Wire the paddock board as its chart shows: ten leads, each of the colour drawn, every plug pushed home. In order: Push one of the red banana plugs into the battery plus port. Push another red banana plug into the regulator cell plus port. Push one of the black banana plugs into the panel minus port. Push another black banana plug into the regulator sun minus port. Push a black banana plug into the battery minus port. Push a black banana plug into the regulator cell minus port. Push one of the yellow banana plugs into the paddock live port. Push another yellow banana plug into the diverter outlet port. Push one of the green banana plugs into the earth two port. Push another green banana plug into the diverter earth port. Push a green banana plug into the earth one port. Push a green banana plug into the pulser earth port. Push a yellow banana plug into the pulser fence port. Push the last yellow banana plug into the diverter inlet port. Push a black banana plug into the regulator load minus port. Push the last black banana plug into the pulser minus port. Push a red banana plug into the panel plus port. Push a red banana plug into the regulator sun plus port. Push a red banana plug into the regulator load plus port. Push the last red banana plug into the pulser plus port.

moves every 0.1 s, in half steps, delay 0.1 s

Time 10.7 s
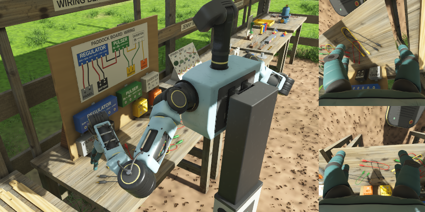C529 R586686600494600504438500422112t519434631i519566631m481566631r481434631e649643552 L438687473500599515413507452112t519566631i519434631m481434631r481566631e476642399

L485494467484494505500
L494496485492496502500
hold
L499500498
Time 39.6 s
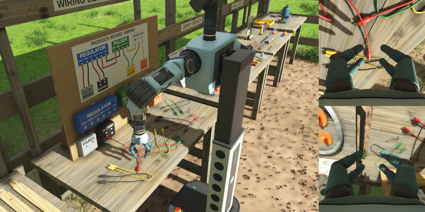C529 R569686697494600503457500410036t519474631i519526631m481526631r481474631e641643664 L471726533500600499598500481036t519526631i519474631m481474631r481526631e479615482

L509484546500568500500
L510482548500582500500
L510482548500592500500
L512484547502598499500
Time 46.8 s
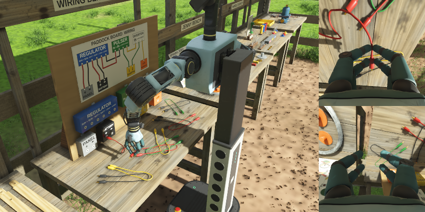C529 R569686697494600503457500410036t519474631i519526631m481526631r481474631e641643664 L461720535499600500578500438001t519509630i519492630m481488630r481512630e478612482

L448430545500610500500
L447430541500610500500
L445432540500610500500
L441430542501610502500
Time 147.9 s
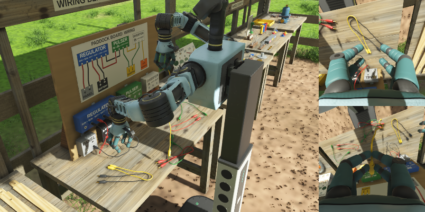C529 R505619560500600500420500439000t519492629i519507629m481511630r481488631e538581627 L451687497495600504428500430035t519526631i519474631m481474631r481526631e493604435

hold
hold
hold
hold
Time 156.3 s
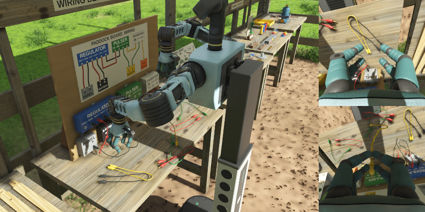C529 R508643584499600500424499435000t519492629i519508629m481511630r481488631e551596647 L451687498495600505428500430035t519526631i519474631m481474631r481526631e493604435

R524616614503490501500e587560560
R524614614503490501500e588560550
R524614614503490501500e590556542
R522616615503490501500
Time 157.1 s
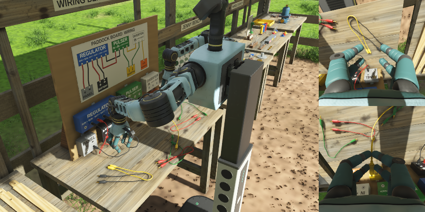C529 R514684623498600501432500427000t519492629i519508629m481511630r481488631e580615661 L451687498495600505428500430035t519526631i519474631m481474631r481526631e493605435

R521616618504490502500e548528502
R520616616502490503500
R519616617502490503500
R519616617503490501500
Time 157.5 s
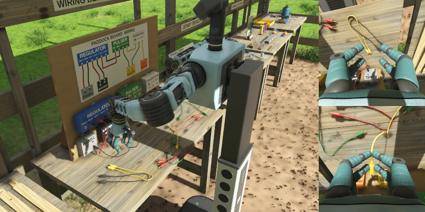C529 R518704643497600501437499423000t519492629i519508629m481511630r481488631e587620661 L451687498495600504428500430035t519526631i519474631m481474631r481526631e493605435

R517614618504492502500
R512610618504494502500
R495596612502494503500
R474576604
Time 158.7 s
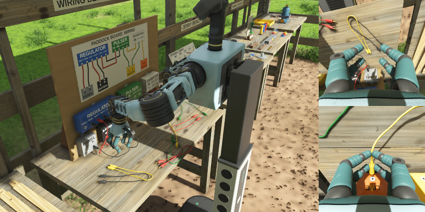C529 R511730676496600503442500419000t519492629i519508629m481511630r481488631e574632656 L451687498495600504428500430035t519526631i519474631m481474631r481526631e493605435

hold
R496498500496502498500
R492496502495502496500
R489496504495502496500
R489498504
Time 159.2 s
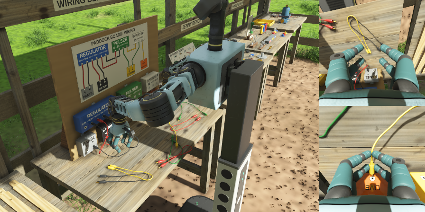C529 R510730676498600501441500419000t519492629i519508629m481511630r481488631e572633655 L451687498495600504428500430035t519526631i519474631m481474631r481526631e493605435

R491498505
R491498505
R492498507
R492500507
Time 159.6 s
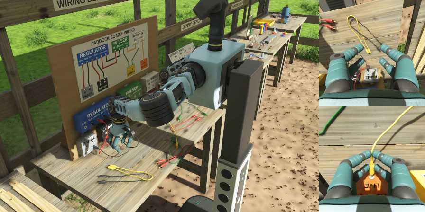C529 R508730677499600500441499419000t519492629i519508629m481511630r481488631e569634654 L451687498495600504428500430035t519526631i519474631m481474631r481526631e493605435

hold
hold
hold
hold
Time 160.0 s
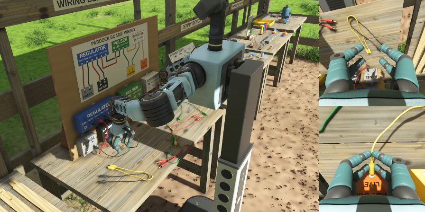C529 R508730678499600500441500419000t519492629i519508629m481511630r481488631e568634653 L451687497495600504428500430035t519526631i519474631m481474631r481526631e493605435

Rt500518490i500474483m500470482r500532481
R498498504t500520489i500471481m500467479r500534478
R492500507t500520488i500471480m500467478r500535477
R489500509
R487500510
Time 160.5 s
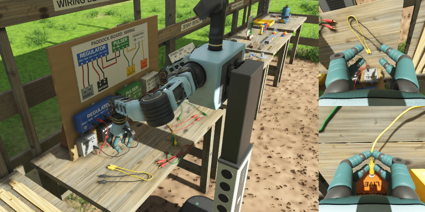C529 R507730678499600500441500419000t519492629i519508629m481511630r481488631e567635653 L451687497495600504428500430035t519526631i519474631m481474631r481526631e493605435

R487502510
R487500510
R484500512
R482498513
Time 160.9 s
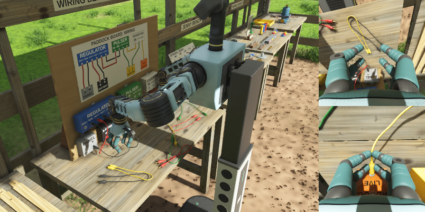C529 R506731679499600500441500419000t519492629i519508629m481511630r481488631e564636651 L452687497495600505428500430035t519526631i519474631m481474631r481526631e493605435

hold
hold
hold
R491500508
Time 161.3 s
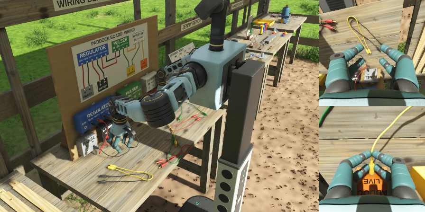C529 R505730680499600500441500419000t519492629i519508629m481511630r481488631e563636650 L452687497495600505428500430035t519526631i519474631m481474631r481526631e493605435

hold
hold
hold
R498500501t500519489i500472481m500468479r500534478
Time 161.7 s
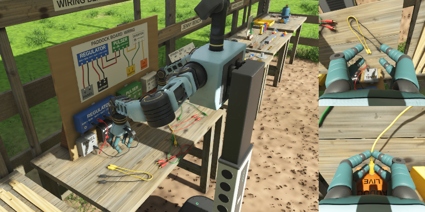C529 R505730680499600500441500419000t519492629i519508629m481511630r481488631e563636650 L452687497495600505428500430035t519526631i519474631m481474631r481526631e493605435

R505498497t500510494i500482489m500478488r500523487
R507498496500500500500t500497500i500500499m500497498r500504497
R509492495t500489502i500511502m500508501r500493500
R520478486t500488502i500513502m500509501r500492500
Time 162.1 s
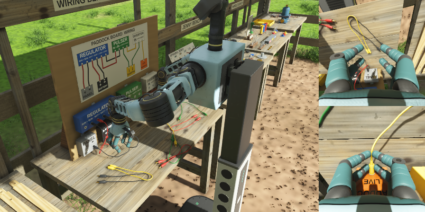C529 R505730679499600500441500419010t519486630i519512630m481514630r481485630e565635652 L451687498495600504428500430035t519526631i519474631m481474631r481526631e493605435

R532464476i500512502m500509501r500493501
R530468480t500497501i500506501m500504501r500497501
R518482487i500501500
hold
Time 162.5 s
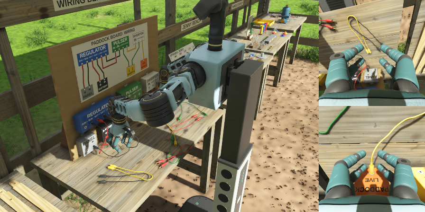C529 R509726676499600501441500419024t519480631i519520631m481520631r481480631e572631656 L451687497495600504428500430035t519526631i519474631m481474631r481526631e493605435

Rm500499500
R502498499
hold
hold
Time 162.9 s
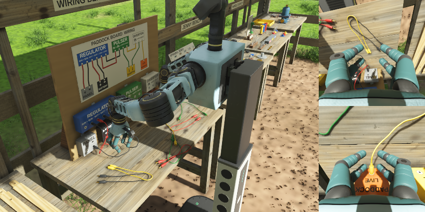C529 R509725676499600500441500419023t519480632i519520631m481520631r481480631e573631656 L451687498495600504428500430035t519526631i519474631m481474631r481526631e493605435

R529486466500486500500e533480513
R552476432500468500500t500495500i500505501m500505500r500495500e560466522
R556478392500450500500t500494500i500506501m500506500r500494500
R543488369500436500500
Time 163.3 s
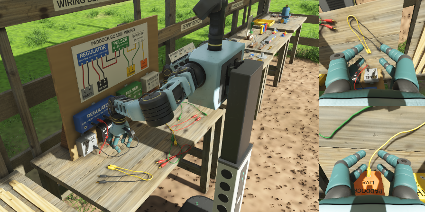C529 R516723667499600501453500411030t519477632i519523631m481523631r481477631e581627659 L451687498495600504428500430035t519526631i519474631m481474631r481526631e493605435

R528496360497426499500i500503500m500503500
R516500360497420499500
R511500363497414499500
R510502364499412498500e469502495
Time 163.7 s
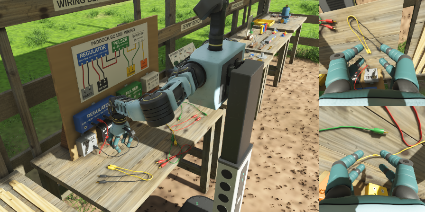C529 R519722641499600500504500400035t519474632i519525631m481526631r481474631e582626659 L451687498495600504428500430035t519526631i519474631m481474631r481526631e493605435

R510500368499410498500e456500493
R508500369499410498500e447504490
R506500370499410498500
R503500368500410500500
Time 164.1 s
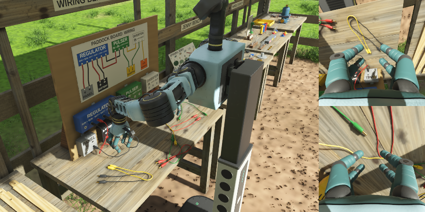C529 R521723618500600500555500417035t519474632i519525631m481526631r481474631e574627658 L451687498495600504428500430035t519526631i519474631m481474631r481526631e493605435

R500500367498410501500
R501500365497412499500
R500502360499416498500
R501504357500422500500
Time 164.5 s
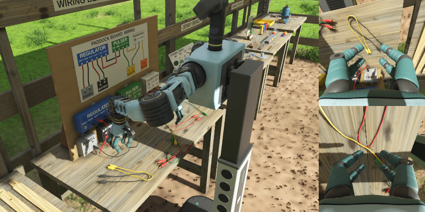C529 R520723594501600500589500455035t519474632i519526631m481526631r481474631e560631651 L451687498495600504428500430035t519526631i519474631m481474631r481526631e493605435

R501506362498430501500
R502506371498442501500
R504506393498456501500
R503506419498470501500
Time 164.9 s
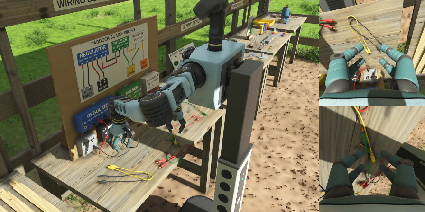C529 R521724573500600500599500488035t519474632i519526631m481526631r481474631e546636639 L451687497495600504428500430035t519526631i519474631m481474631r481526631e493605435

R504502451498482501500
hold
hold
R503500501
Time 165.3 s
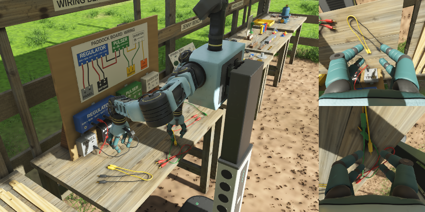C529 R521724569500600500600500493035t519474632i519526631m481526631r481474631e543637634 L451687497495600504428500430035t519526631i519474631m481474631r481526631e493605435

hold
R502500503t500506500i500494500m500494500r500506500
R500504516507502500500
R501512532513502499500t500506500i500494500r500506500
R501526541521504499500t500506500i500494500m500494500r500506500
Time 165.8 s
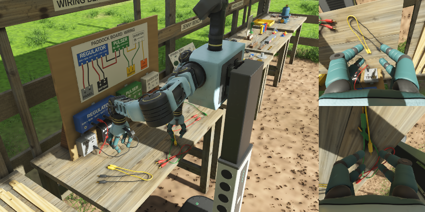C529 R521725571500600503600500492024t519480632i519520631m481521631r481479631e543637635 L451687497495600504428500430035t519526631i519474631m481474631r481526631e493605435

R500540539525504499500t500503499i500496499m500496499r500504499
R500552528523504500500t500509496i500487495m500487495r500513495
R502556515518502499500t500504498i500494498m500495498r500506498e486524464
R501552506t500509497i500487495m500488495r500513495
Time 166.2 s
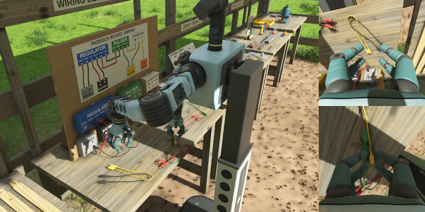C529 R520733577501599516600500490007t519488629i519511629m481511629r481489629e541640630 L451687497495600504428500430035t519526631i519474631m481474631r481526631e493605435

R504542502t500512495i500483492m500483492r500517492
R503528501t500495502i500506503m500505503r500494503
R503516501t500498503i500505504m500504504r500496504
R502508499t500498503i500504504m500503504r500493504
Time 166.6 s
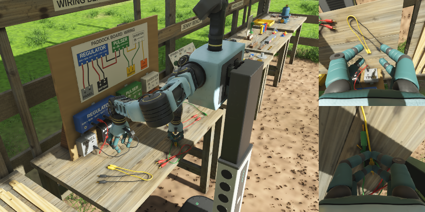C529 R520739577502598518600500490004t519489630i519509629m481509629r481490629e541643627 L451687497495600504428500430035t519526631i519474631m481474631r481526631e493605435

R502506499t500502501m500505502
Rt500504498i500493497m500494498r500508497
Rt500504498i500492497m500492498r500510497
R501502502
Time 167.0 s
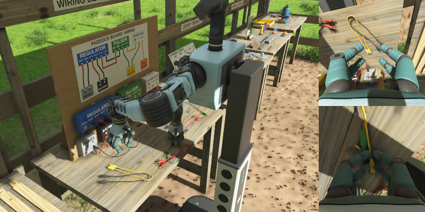C529 R520740577502598517600500490000t519492629i519506629m481512630r481490630e541643627 L451687497495600504428500430035t519526631i519474631m481474631r481526631e493605435

hold
Ri500497499
hold
R503500501
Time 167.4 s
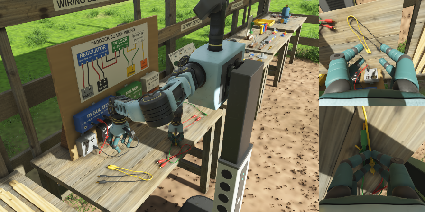C529 R520740577502598517600500490000t519492629i519505629m481511631r481490631e541643627 L451687497495600504428500430035t519526631i519474631m481474631r481526631e493605435

hold
hold
hold
hold
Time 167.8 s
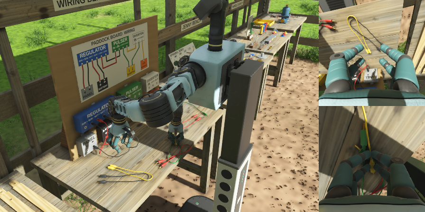C529 R520740577502598517600500490000t519492629i519505629m481511631r481490631e541643627 L451687497495600504428500430035t519526631i519474631m481474631r481526631e493605435

R500500500500500500500
R502498499t500501500i500499499m500493497r500507497
R500498493509494499500t500497501i500504501m500499499r500501499
R501500486518488499500t500493502i500509502m500503500r500496500
R502506480525484499500i500509502m500504500r500495500
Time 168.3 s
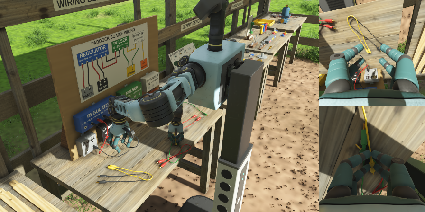C529 R520739576502598521600500493003t519489630i519509630m481512631r481489631e540643625 L451687498495600504428500430035t519526631i519474631m481474631r481526631e493605435

R503510477525484499500m500504500r500495500e485524444
R504510484m500503500r500496500e498526462
R504508491t500505500i500496500m500497501r500504500e508524481
R504508500503498501500e509516495
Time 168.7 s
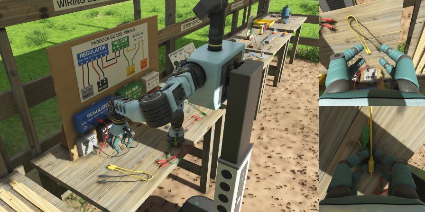C529 R520741573500595532600500501009t519487631i519513631m481513631r481485631e538647618 L451687497495600504428500430035t519526631i519474631m481474631r481526631e493605435

R504508502m500497501
R502510503t500505498i500493497m500494498r500507497
R502512503t500511494i500483492m500483492r500519491
Rt500516491i500476486m500474486r500528485
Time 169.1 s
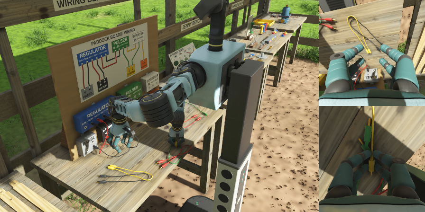C529 R521741573500595533600500501000t519494629i519505629m481512630r481487630e539648617 L451687497495600504428500430035t519526631i519474631m481474631r481526631e493605435

Rt500515492i500478487m500473485r500527485
R501510502m500472485r500528485
Ri500479487
hold
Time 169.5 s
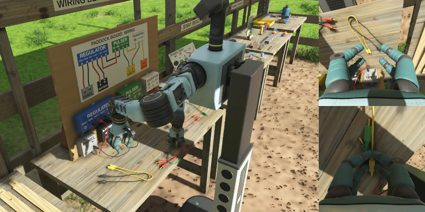C529 R521741573500595533600500501000t519494629i519505629m481512630r481488630e539648617 L451687497495600504428500430035t519526631i519474631m481474631r481526631e493605435

hold
R501500502500500500500
hold
hold
hold
